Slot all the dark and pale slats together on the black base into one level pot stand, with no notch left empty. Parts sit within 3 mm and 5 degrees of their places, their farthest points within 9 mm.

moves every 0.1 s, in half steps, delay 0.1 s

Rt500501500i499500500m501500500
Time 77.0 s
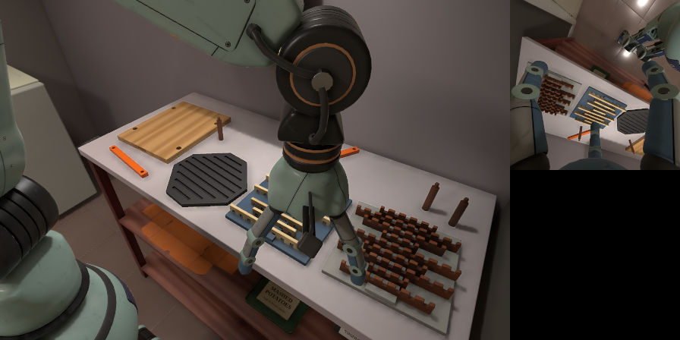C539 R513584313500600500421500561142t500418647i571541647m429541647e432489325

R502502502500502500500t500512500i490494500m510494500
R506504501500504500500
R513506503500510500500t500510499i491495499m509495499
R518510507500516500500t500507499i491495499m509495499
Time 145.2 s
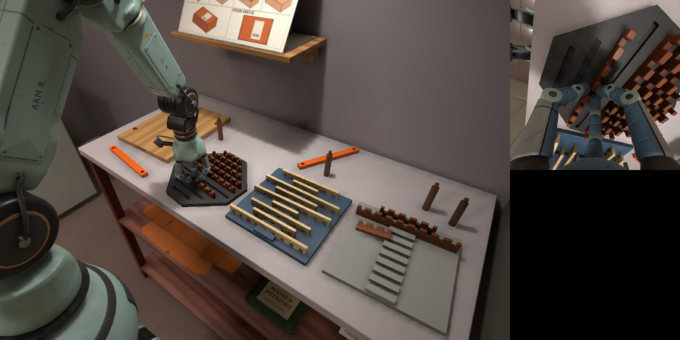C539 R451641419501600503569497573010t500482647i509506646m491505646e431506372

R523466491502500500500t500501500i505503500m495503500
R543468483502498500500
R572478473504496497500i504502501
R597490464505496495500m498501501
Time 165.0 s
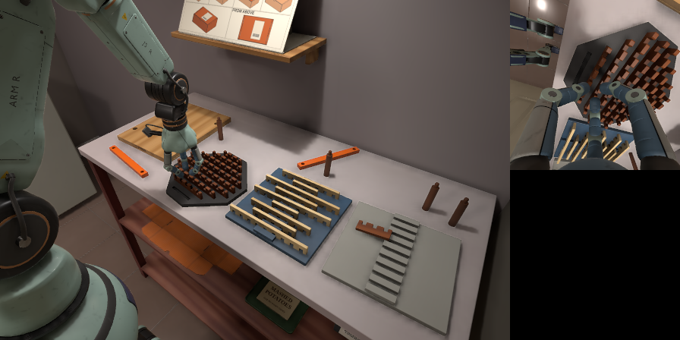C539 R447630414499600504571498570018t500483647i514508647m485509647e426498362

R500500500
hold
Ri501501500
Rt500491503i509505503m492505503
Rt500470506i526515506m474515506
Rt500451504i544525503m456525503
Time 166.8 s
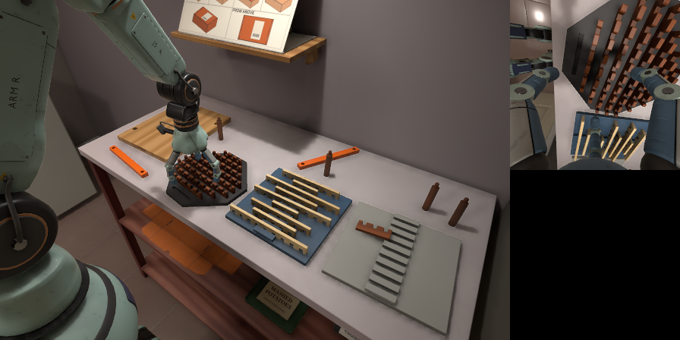C539 R459630409499600504589499546109t500436646i553531646m447531646e431499360

R585500466502560500500t500506500i489494500m511494500
R585500466502562500500t500508500i489494500m510494500
R585500466500560500500t500508500i489494497m510494497
R585500466500558498500t500508500i490494493m510494493
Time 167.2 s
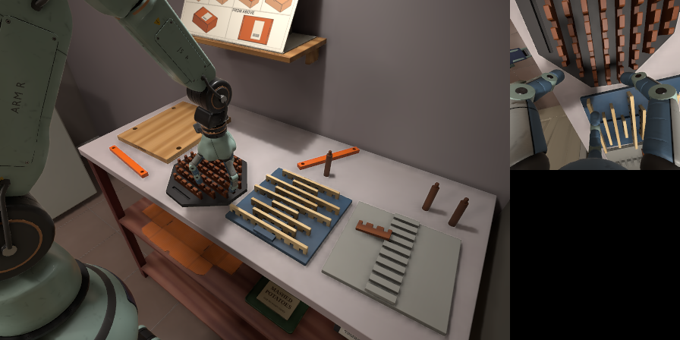C539 R475630403500600506600500508086t500443646i542524646m458524646e437500358

R585500466502560498500t500508500i492495492m508495492
R583500467502558498500t500509500i495497494m505497494
R585500466502560498500t500512494i497498496m503498496
R583500467502560498500t500512491
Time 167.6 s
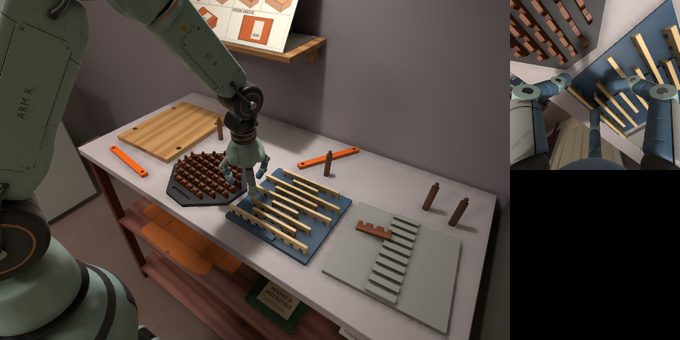C539 R496630395503600506591499459061t500457645i531518637m469518638e446503355

R585500466502560498500t500507497i497498498m504498498
R583500467502558498500t500502503i494497497m506496497
R583500467502558498500t500499500i501500500m500500499
R585500468502560498500t500502496i501500500m499501500
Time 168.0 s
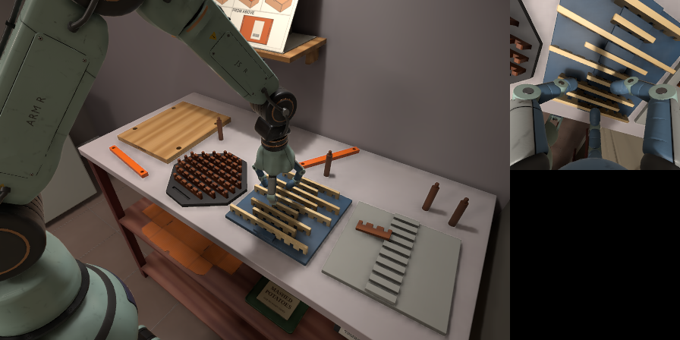C539 R512630388506600505568500427050t500463643i527516635m473515635e453506354

R583500469500560498500t500504496i498499500m502499500
R585500466500560498500t500501497i501501501m498501501
R585500466501558496500t500500498
R585500466501560496500t500499498
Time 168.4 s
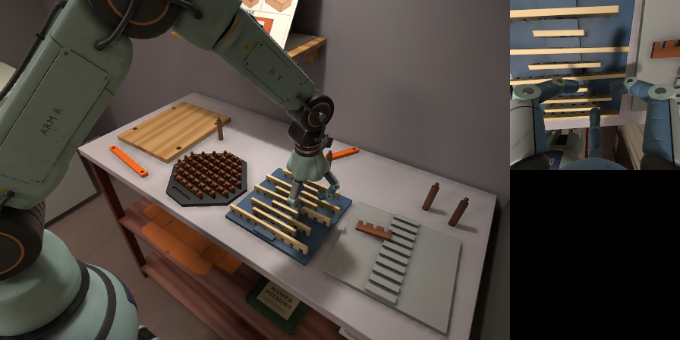C539 R531630381508600502529500404050t500466638i528516636m472516636e462512352

R583500469500560498500
R583500469500560498500
R585500468499560496500
R583500467499558496500
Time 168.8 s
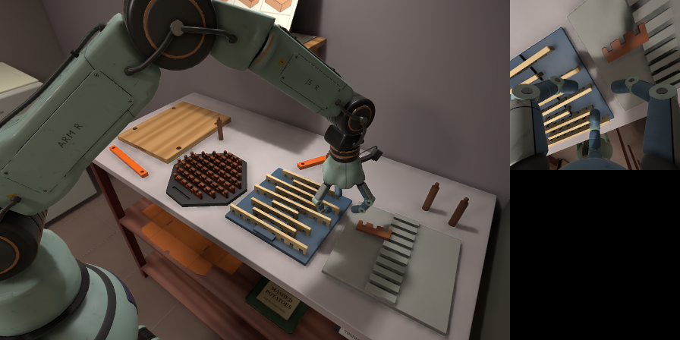C539 R552630373510599498479500402053t500465636i530517636m470517636e474524350

R577500470499554496500
R566500474499546496500
R547500482500532498500
R527502490500520498500
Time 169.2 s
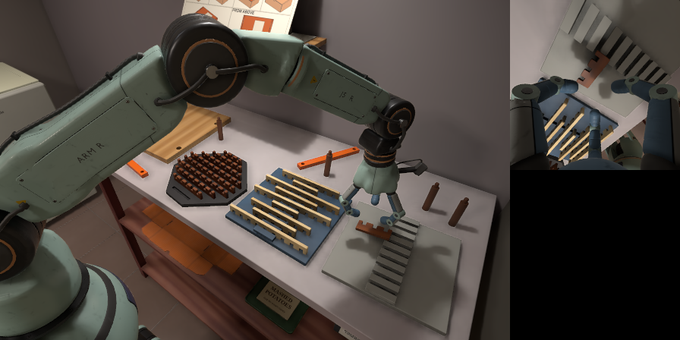C539 R565630367510599494449500414053t500465636i530517636m470517636e481533348

R511508496
R504518499
R500532500
R500542500
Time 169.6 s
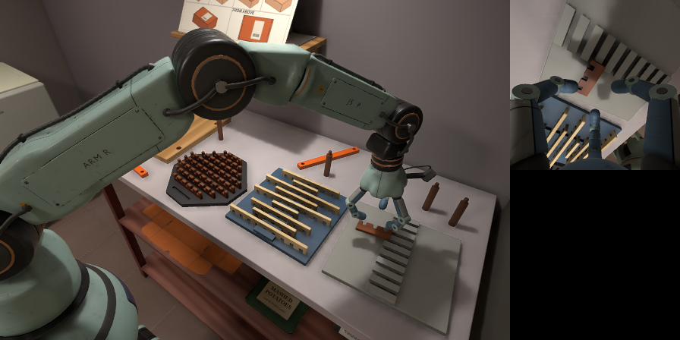C539 R567634366510599493444500417053t500465636i530517636m470517636e484538348

R500536502
R500524502
R500510500
hold
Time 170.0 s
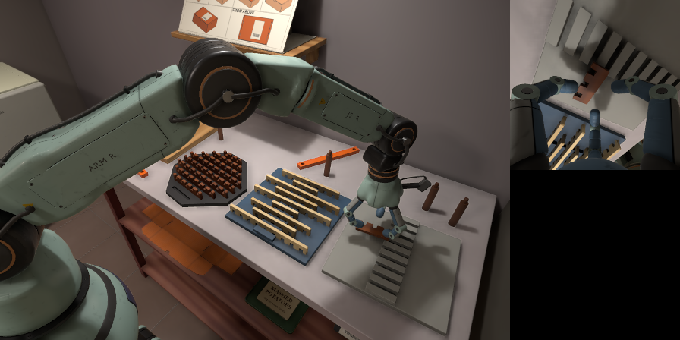C539 R567640367510599493444500417053t500465636i530517636m470517636e485541348

hold
R500502500
R500504500
R498510500498500500500
R498514502
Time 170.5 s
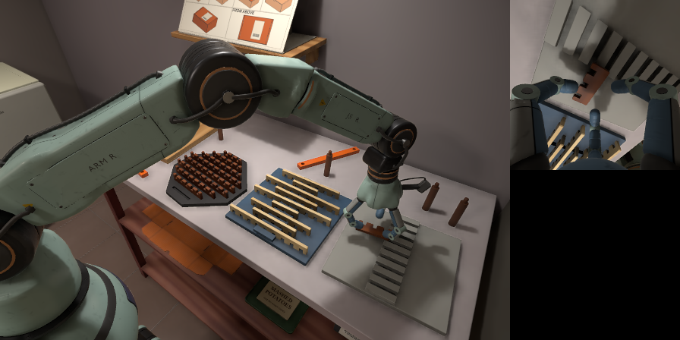C539 R567640366510599493444500417053t500465636i530517636m470517636e485541348

R500518502498500500500
R500520500498500500500
R500520500498500500500
R498518500498502500500
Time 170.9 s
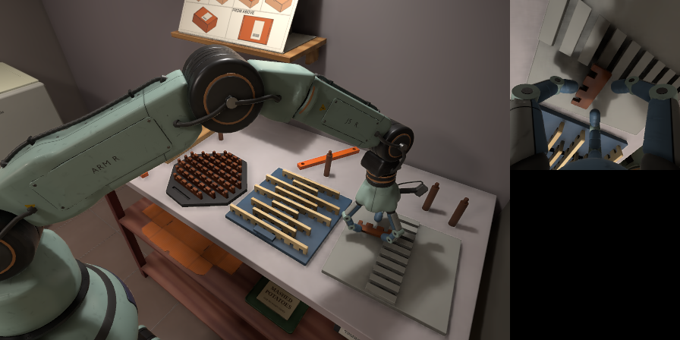C539 R567644367510599491444498417053t500465636i530517636m470517636e486544349

R498512500
R500506500498500500500
hold
hold
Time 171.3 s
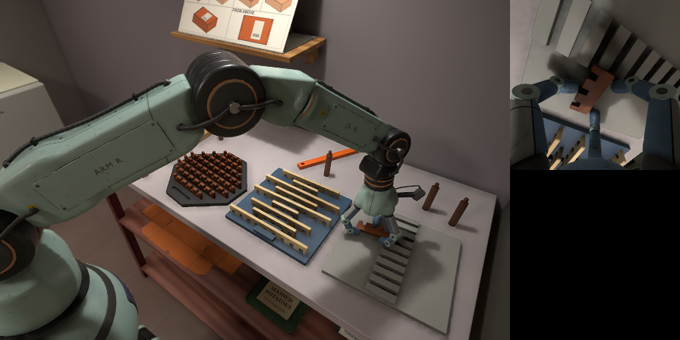C539 R567647367509599490444497417053t500465636i530517636m470517636e486546350

R500500500i501500500
hold
R500502500t500504497i497498496m504498496
Rt500505496
Rt500504497i496498497m504498497
Rt500502499i497498499m504498499
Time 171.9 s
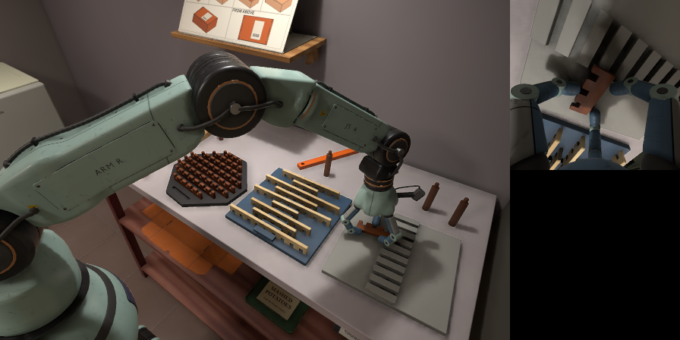C539 R567647367509599490444497417046t500469633i527515633m473516633e486546350

Ri495498500m504498500
Rt500501500i496498500m504498500
Rt500497501i496498500m504498500
Ri496497500m504497500
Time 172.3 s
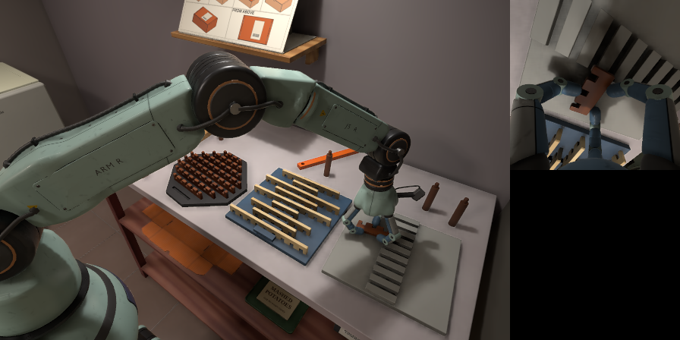C539 R567647367509599490444497417038t500470633i522513633m478513632e486546350

R500502500i496497500m504497500
Ri496497500m504497500
R500504500i495498500m504498500
Ri495498500m504498500
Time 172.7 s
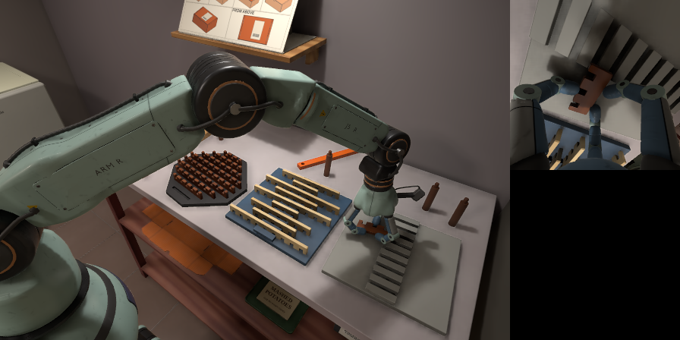C539 R567647367509599490444497417033t500467634i517510633m482511632e486546350

R502504500i495498500m504497500
Ri496497500m504497500
Ri496497500m504497500
R500502500i496497500m504497500
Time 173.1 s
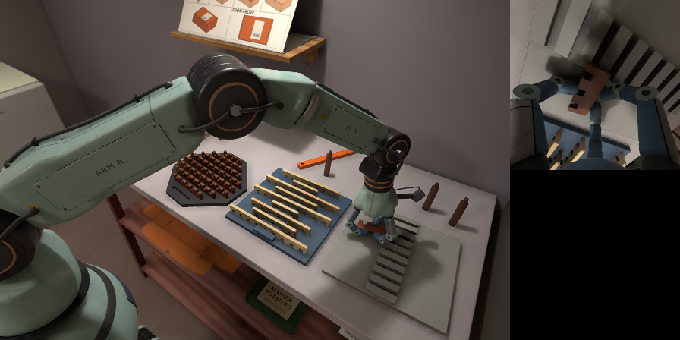C539 R567648367509599490444497417027t500466634i512507633m486509633e487546350

R500504500i500500499m505496500
Ri501500499m505496499
Rm505496499
Rm505495499
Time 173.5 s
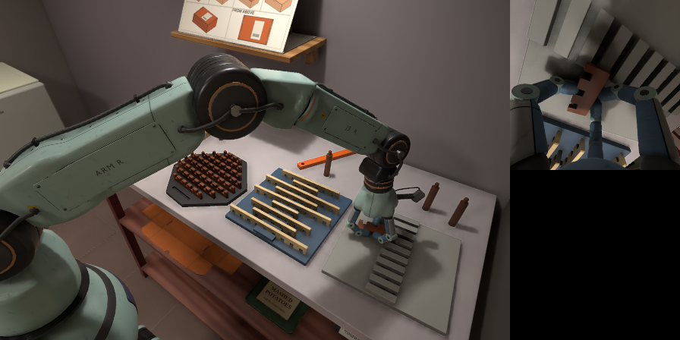C539 R567648367510599490444497417024t500466633i512507632m490508634e487546350

Rm505495499
R500504500m505495498
Rt500503500i498499499m503496497
R500502500t500505499i495497497m504495495
hold
